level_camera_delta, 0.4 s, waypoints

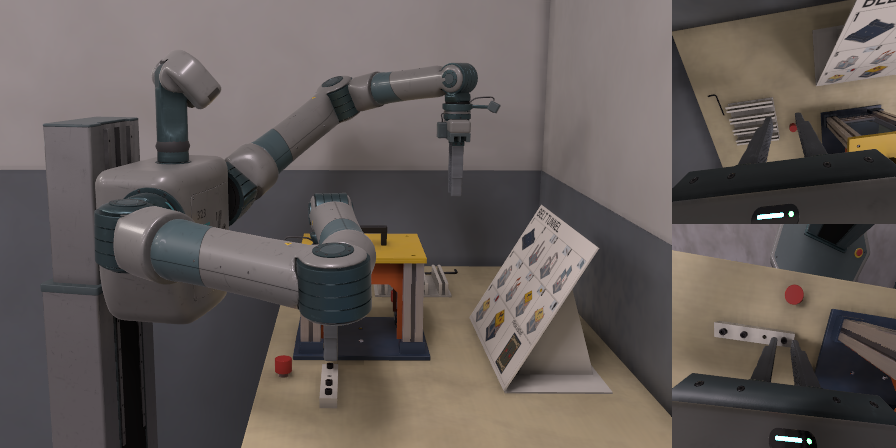R -9 528 1448, 0 100 0, 1 0 100, 26. L 280 303 1923, 0 100 0, -1 0 -100, 42. Base. Camera 580, 0 20 98, 100 0 0

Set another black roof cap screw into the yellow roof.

R498521501501501500500 L500500500500500500500 B500500500
